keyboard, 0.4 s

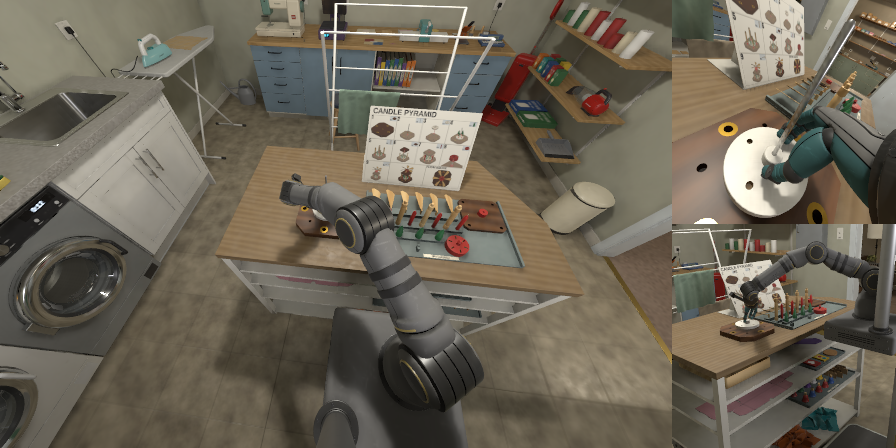R -27 640 549, -2 92 40, 99 -4 13, 42, tips 12 10 105, 19 65 106, 5 65 105. Base. Camera 709, 0 81 58, 100 0 0

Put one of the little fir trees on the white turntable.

> d52 r19 s39 k2 e2 j1 x1 thumb 0 1 0 index 1 0 0
